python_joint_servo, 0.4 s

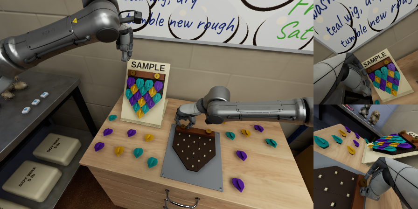R joints 69 51 -89 108 70 -32 8, 614 -76 42, 0 -1 -100, 36 93 0, 13, tips 15 31 133, 17 71 134, 7 48 68, -11 47 60. L joints 74 55 -48 119 61 -97 71, 655 163 361, 0 0 -100, -100 0 0, 5, tips 17 -35 122, 19 -66 124, 7 -47 80, -11 -44 71. Torso joints 728. Base. Camera 139 9 630, 72 7 -69, 9 -100 0
right.servo_j([1.213, 0.891, -1.559, 1.876, 1.216, -0.555, 0.144])
right.gripper.move(0.013)
right.move_thumb(0.015, 0.031, 0.133)
right.move_index(0.017, 0.071, 0.134)
right.move_middle(0.007, 0.048, 0.068)
right.move_ring(-0.011, 0.047, 0.060)
left.servo_j([1.292, 0.957, -0.840, 2.073, 1.066, -1.699, 1.243])
left.gripper.move(0.005)
left.move_thumb(0.017, -0.035, 0.122)
left.move_index(0.019, -0.066, 0.124)
left.move_middle(0.007, -0.047, 0.080)
left.move_ring(-0.011, -0.044, 0.071)
torso.move(0.728)
base.move(0.000, 0.000, 0.000)

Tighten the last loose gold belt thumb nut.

right.servo_j([1.213, 0.892, -1.559, 1.876, 1.220, -0.558, 0.143])
right.move_thumb(0.015, 0.029, 0.134)
right.move_index(0.016, 0.073, 0.135)
right.move_middle(0.007, 0.048, 0.070)
right.move_ring(-0.011, 0.046, 0.062)
left.move_middle(0.007, -0.047, 0.081)
